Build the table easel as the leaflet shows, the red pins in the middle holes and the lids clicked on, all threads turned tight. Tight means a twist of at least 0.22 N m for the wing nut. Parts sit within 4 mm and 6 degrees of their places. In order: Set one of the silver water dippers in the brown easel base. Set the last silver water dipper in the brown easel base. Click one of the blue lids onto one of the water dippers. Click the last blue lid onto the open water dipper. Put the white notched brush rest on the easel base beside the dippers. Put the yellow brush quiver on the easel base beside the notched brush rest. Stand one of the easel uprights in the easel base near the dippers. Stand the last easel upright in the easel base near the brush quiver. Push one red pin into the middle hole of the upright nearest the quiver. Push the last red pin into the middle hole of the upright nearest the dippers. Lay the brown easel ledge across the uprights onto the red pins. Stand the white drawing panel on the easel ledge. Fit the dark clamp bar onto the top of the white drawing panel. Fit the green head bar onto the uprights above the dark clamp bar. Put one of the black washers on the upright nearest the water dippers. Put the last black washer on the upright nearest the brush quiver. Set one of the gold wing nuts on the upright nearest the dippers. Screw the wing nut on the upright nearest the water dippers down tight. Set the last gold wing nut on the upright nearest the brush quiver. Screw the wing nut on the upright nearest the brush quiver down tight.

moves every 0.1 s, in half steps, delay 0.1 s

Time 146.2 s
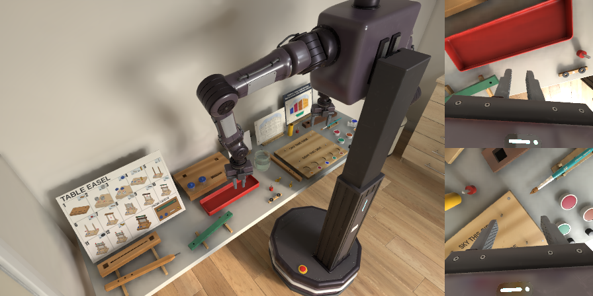C541 R622740563500600500600500503074e670655493 L503733451500600500597500523024e491597415

R596508535500520500500
R596508535500520500500
R593506536501520498500e469508498
R594506534501520498500
R596508535500522500500
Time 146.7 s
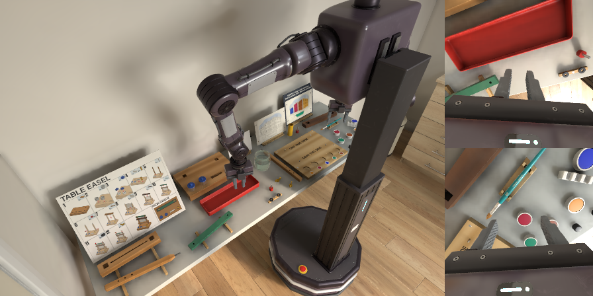C541 R645742572500600500599500485074e663656490 L503733451500600500597500523024e491597415

R596508535500522500500
R594508534500520500500
R588506532501518498500
R566504525501514498500e498508529
R542502514500508500500
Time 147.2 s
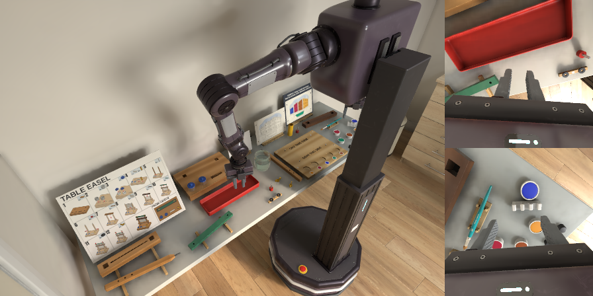C541 R671744581500600500594500466074e659660500 L503733451500600500597500523024e491597415

R517500506500504500500
R506500500
hold
hold
R500520500
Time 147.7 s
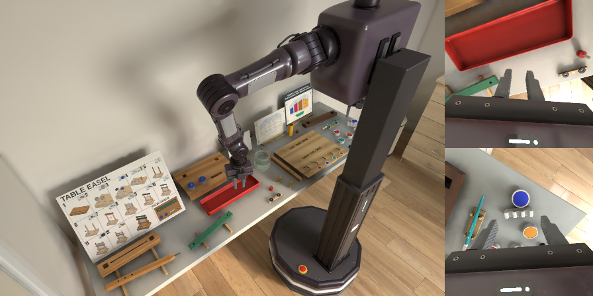C541 R673744582500600500593500464074e659660502 L503733451500600500597500523024e491597415

R501542498502500501500
R503546497502502501500
R503540499
R502530501
R502522501
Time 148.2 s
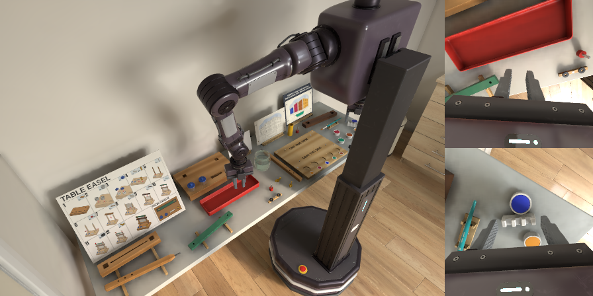C541 R673755582500600500593500464074e664660504 L503733451500600500597500523024e491597415

R502510501
R501502498
hold
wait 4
R501502498
hold
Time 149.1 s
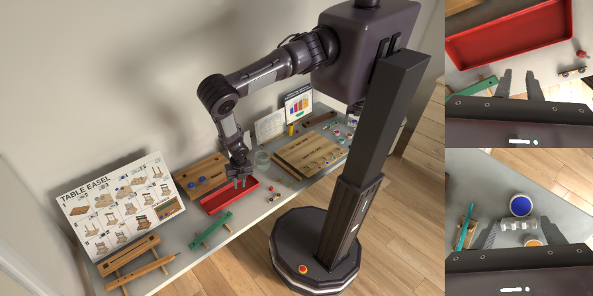C541 R673756582500600500593500464074e664660504 L503733451500600500597500523024e491597415

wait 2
R502500501500500500460
R502500501500500500460
R500500500500500500460
hold
R503498499500500500460
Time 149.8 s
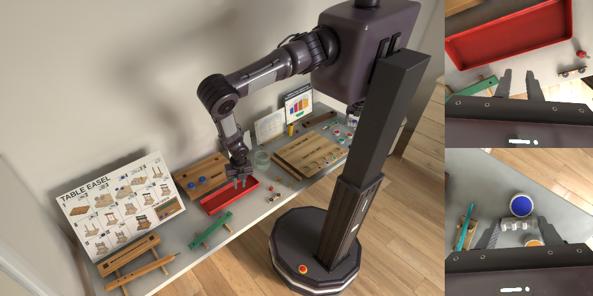C541 R673757582500600500593500464060e664660505 L503733451500600500597500523024e491597415

R503498499500500500490
R503500499500500500490
R501500498500500500490
hold
R502500501
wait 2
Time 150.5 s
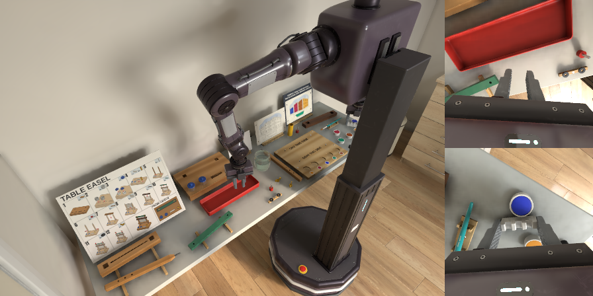C541 R673757582500600500593500464059e664660505 L503733451500600500597500523024e491597415

hold
R501478498
R497456497499496502500
R481450483499488502500e479498468
R462454468500478500500e481492456
R449460459500472500500e490486448
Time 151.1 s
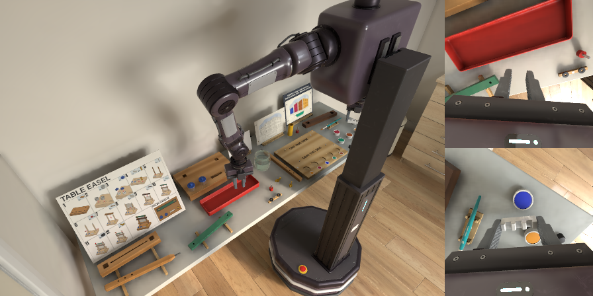C541 R670748579500600500595501470059e661659498 L503733451500600500597500523024e491597415

R443464457500468500500e500484451
R441466456500466500500e506482453
R442466455499468502500
R441466456499468502500
R444468460500468500500
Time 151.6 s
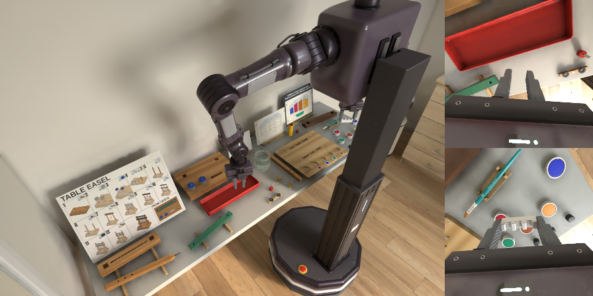C541 R654738567500600501600500500059e663654485 L503733451500600500597500523024e491597415

R469482474500480500500
R492494491
hold
hold
hold
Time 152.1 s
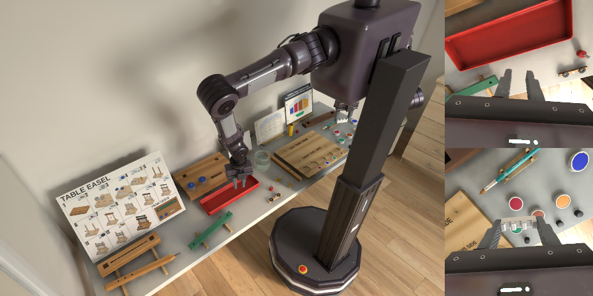C541 R647734563500600501599500512059e666652482 L503733451500600500597500523024e491597415

hold
R504500499
R506500500
hold
hold
hold
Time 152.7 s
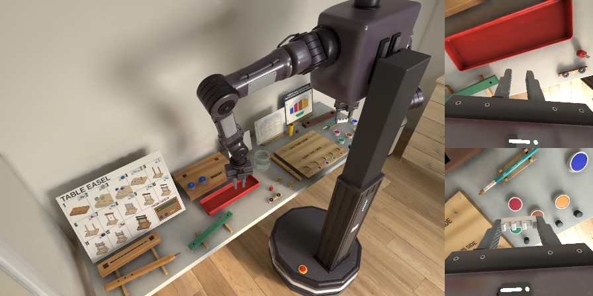C541 R648734563500600501599500512059e666652482 L503733451500600500597500523024e491597415

B500502500
B500506500
B500513500
B500521500
R497498497 B501528500
B501534501
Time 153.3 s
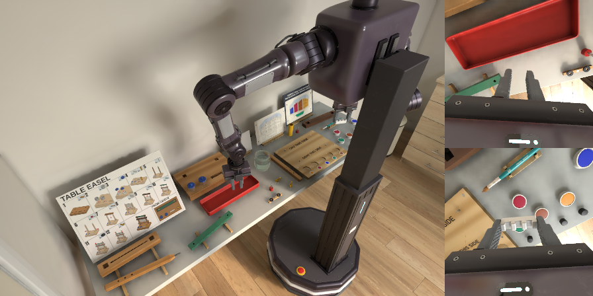C541 R643735560499600500599501512059e658652478 L498733447500600500597500523024e484597410

B500540501
B500545501
B501549500
B501552501
B501555501
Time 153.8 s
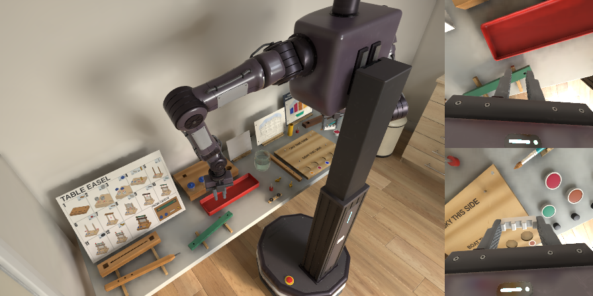C541 R624734547500600501599500512059e642652467 L480733434500600500597500523024e468597399

B501557501
B501558500
B501558501
B501558501
R504500499 B500556501
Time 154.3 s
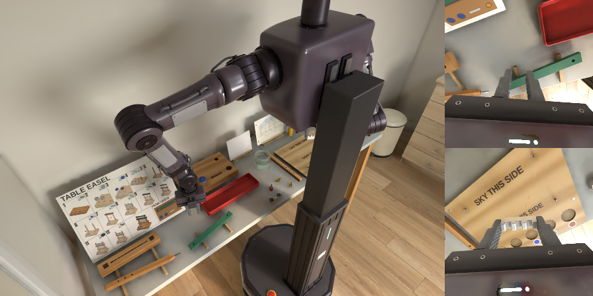C541 R595734527500600501599500513059e611652445 L451733414500600500597500524024e437597377

B500553500
B501550501
B501546501
B501541501
B501536500
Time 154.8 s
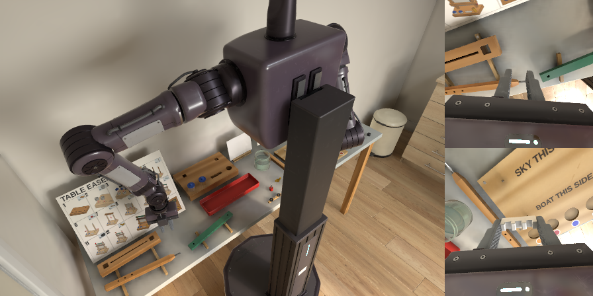C541 R574734512500600501599500513059e592652432 L430733398500600500597500524024e419597363

B500530500
B500524500
B500517500
B500510500
hold
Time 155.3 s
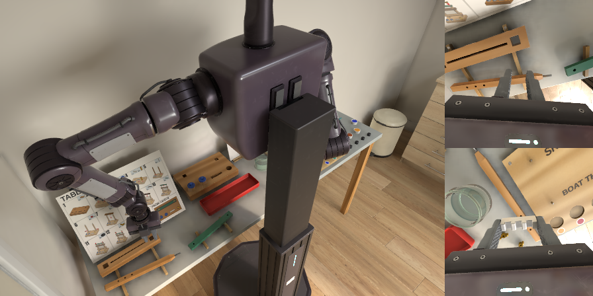C541 R560734503500600501599500513059e579652423 L417733389500600500597500524024e405597354

hold
R477468494500496500500 B500500500
R443440487500490500500
R418454480500486500500
R408484479500484500500
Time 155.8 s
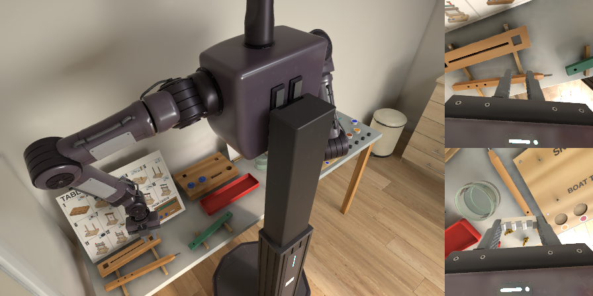C541 R555728502500600501599500516059e577651421 L418733390500600500597500524024e405597354

R408508479500484500500
R410522480499484502500
R410526480499486502500
R408526479499486502500
R407526476499484502500
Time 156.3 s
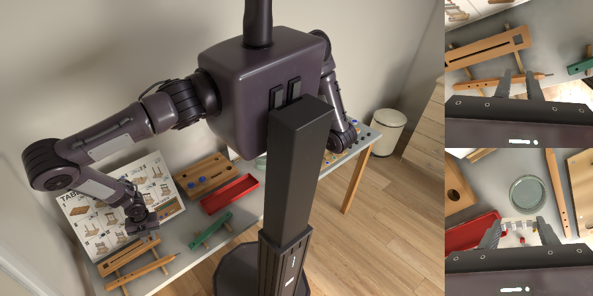C541 R528730496500600501595500531059e589654435 L417733389500600500597500524024e405597354

R407526476499484502500
R408526479499484502500
R408524479499484502500
R408524479499484502500
R408524479499484502500
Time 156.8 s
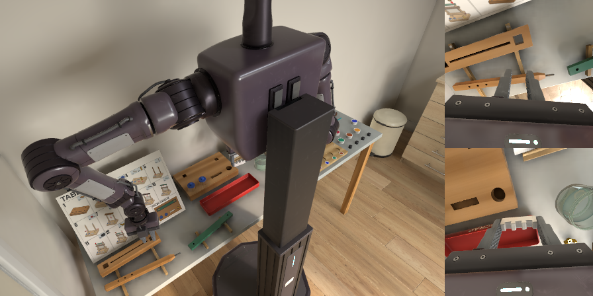C541 R499738490500600500589500547059e577661457 L417733389500600500597500524024e405597353

R408524479499484502500
R414522481500486500500
R438516485500490500500
R463508490499494502500
R487502495
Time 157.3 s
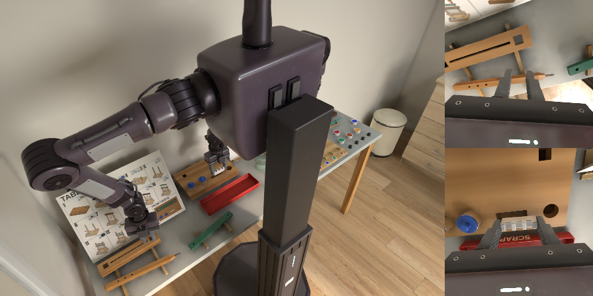C541 R478744485501600500582500557059e561663464 L417733389500600500597500524024e405597353

hold
hold
hold
hold
hold
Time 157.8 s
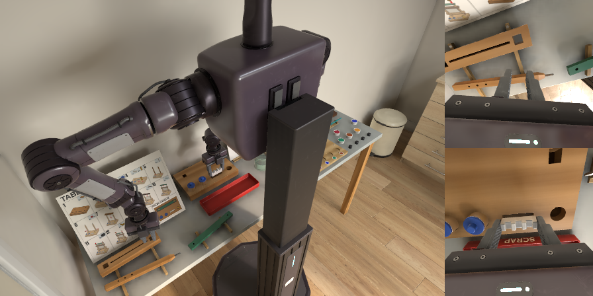C541 R476744485500600500582500558059e560663465 L417733389500600500597500524024e405597353

hold
R503498499
R501498498
hold
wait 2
R503504499499500508500
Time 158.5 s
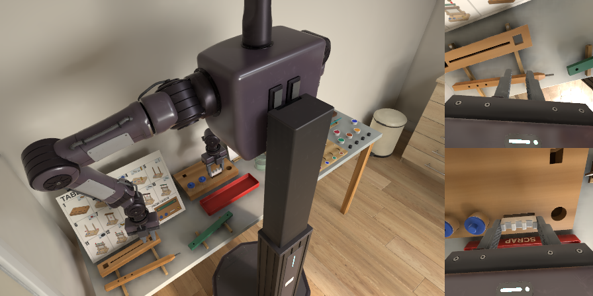C541 R476744485500600500582500557059e559663465 L417733389500600500597500524024e405597353

R503508499497498516500
R503510499495498513500e513502487
R503512499497500508500
R504510499502500501500
R505504504503500497500
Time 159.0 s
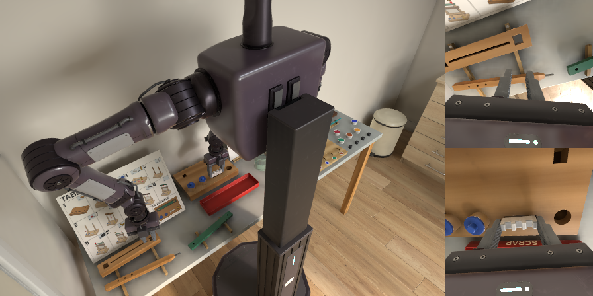C541 R476747484491600497581509558059e562663463 L417733389500600500597500524024e405597353

R504504501505500491500
R503506499508500490500
R502508501506500494500
R502510501503500497500
R503506499
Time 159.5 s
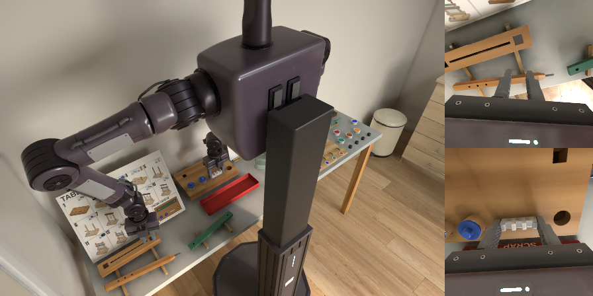C541 R476749485498600502581500558059e560662467 L417733389500600500597500524024e405597353

R503504499
hold
hold
R503502499
R503500499500500500511
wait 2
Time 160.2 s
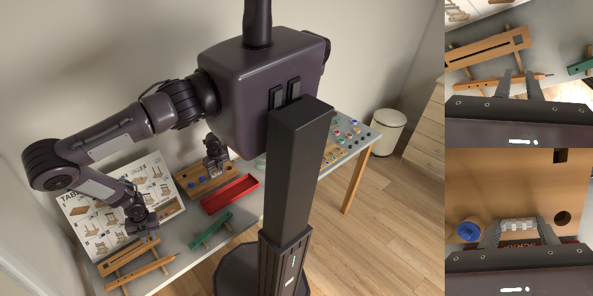C541 R476749485498600503581500558059e560663467 L417733389500600500597500524024e405597353

hold
hold
R502498501
R502494501
R503478499
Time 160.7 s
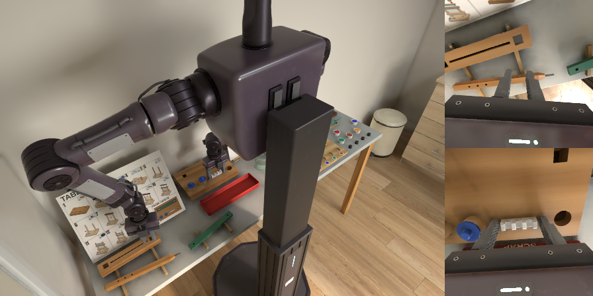C541 R476749485498600503581500558070e560662467 L417733389500600500597500524024e405597353

R504460499
R504452499
R505456498
R503474499
R502490501
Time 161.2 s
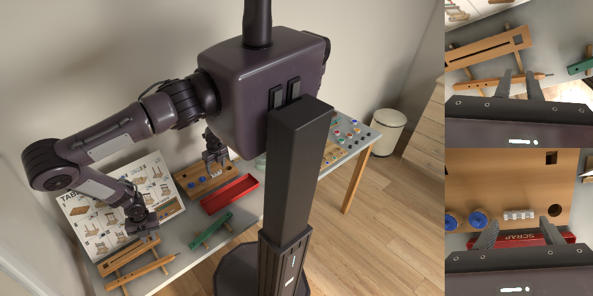C541 R476739484498600503581500558070e563663464 L417733389500600500597500524024e405597353

hold
hold
R537500528500506500472
R573498557500510500500
R587496568499512502500
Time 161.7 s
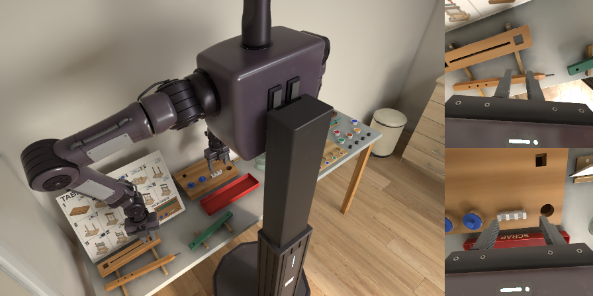C541 R484738491499600503584500555070e568663463 L417733389500600500597500524024e405597353

R585496565497512501500e537496473
R585498565498512499500e527496471
R583498567501512498500e520496477
R583498567501512498500
R583496567500512500500
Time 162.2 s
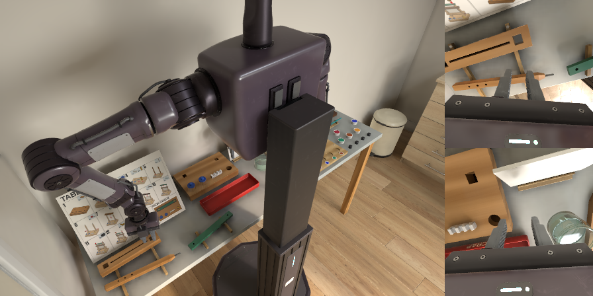C541 R504738507498600502589501546042e575662457 L417733389500600500597500524024e405597353

R583496567500512500500
R583498565500512500500
R583498565498512499500
R583496567499512497500e484504509
R583496567501512498500e487502514
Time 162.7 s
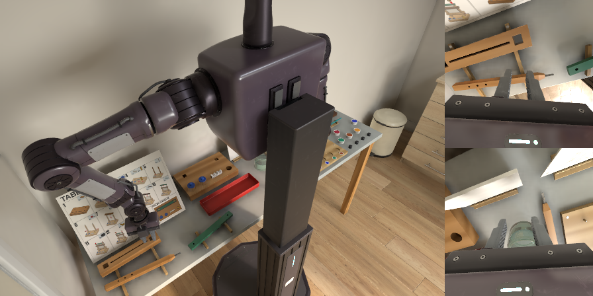C541 R527737526498600501594501535042e575662454 L417733389500600500597500524024e405597353

R583498567500512500500
R583498565500512500500
R585496567500510500500
R585496567500510500500
R583496567501512498500e505494553
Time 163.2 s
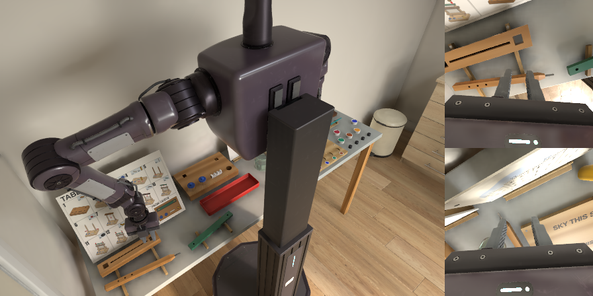C541 R552737546499600500597501524042e573661465 L417733389500600500597500524024e405597353

R583496567501512498500
R583496565500512500500
R583496565500512500500
R580496562500512500500
R560496546501510498500
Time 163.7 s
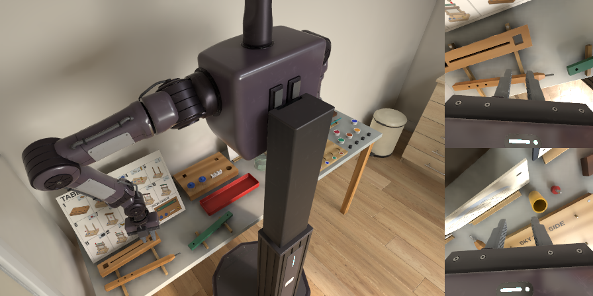C541 R575736564499600500599501512042e578657482 L417733389500600500597500524024e405597353

R535498527
R515498512
R504496501500500500500
hold
hold
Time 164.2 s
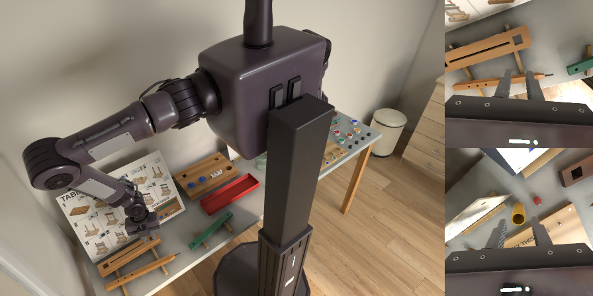C541 R580736568500600500599500510042e580654487 L417733389500600500597500524024e405597353

hold
hold
hold
R501500498
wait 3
R501520498e497500501
R501540496
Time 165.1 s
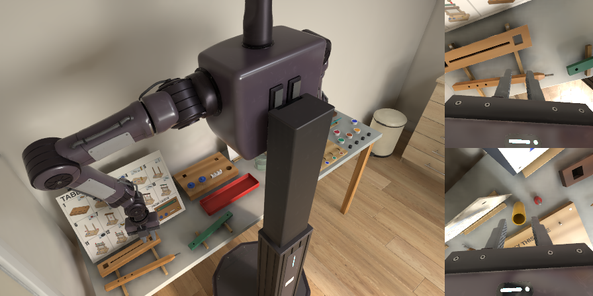C541 R580736568500600500599500510042e580654487 L417733389500600500597500524024e405597353

R499544496502502501500
R503536499
R503528499
R500520500
hold
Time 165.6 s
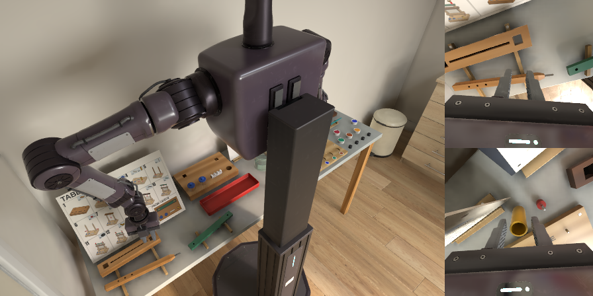C541 R580746568500600500600500509042e580653489 L417733389500600500597500524024e405597353

R501502498
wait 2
R503498499500500500460
R501498498500500500460
R501498498500500500460
hold
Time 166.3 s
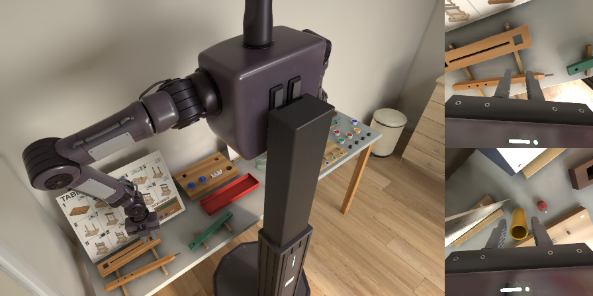C541 R580748568500600500600500509042e580653490 L417733389500600500597500524024e405597353

R501500498500500500460
hold
hold
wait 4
R499476497
R494452494
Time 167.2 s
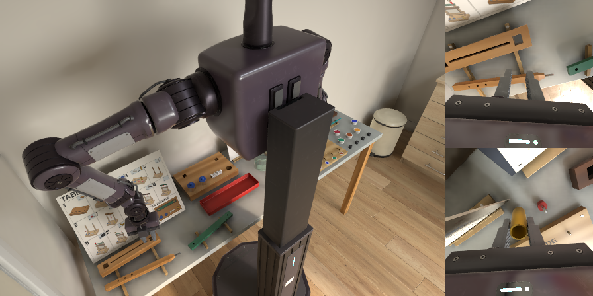C541 R580748568500600500600500509027e580653490 L417733389500600500597500524024e405597353

R476440477
R455440459
R440442448
R431446442
R427458437
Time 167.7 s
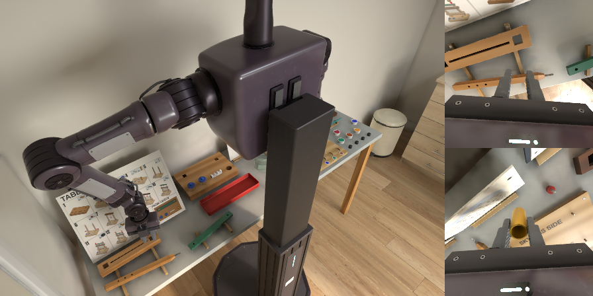C541 R569731559500600501600500509027e572660474 L417733389500600500597500524024e405597353

R423470435
R422484433
R420494432
R420498432
R420500432
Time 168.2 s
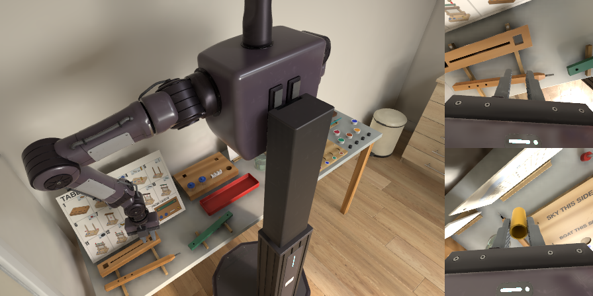C541 R549726542500600501600500509027e564663460 L417733389500600500597500524024e405597353

R420500432
R419500434
R421500435
R422502433
R422504433
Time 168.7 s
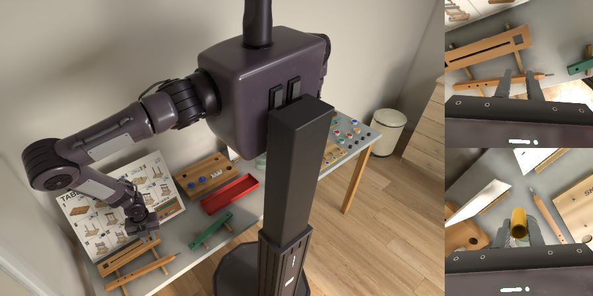C541 R523726522500600500600500509027e568662449 L417733389500600500597500524024e405597353

R421506435
R423514435
R422524437e511500525
R424534438
R432536441
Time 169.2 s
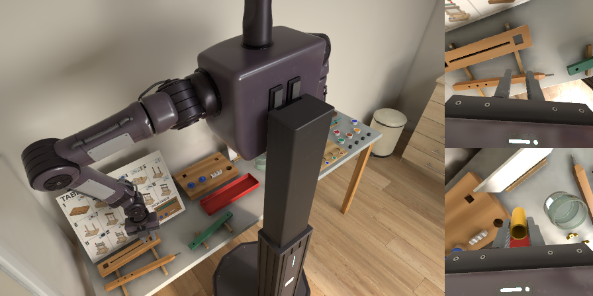C541 R503729506500600500600500509027e572662453 L417733389500600500597500524024e405597353

R454528457
R473516474
R487506487
hold
hold
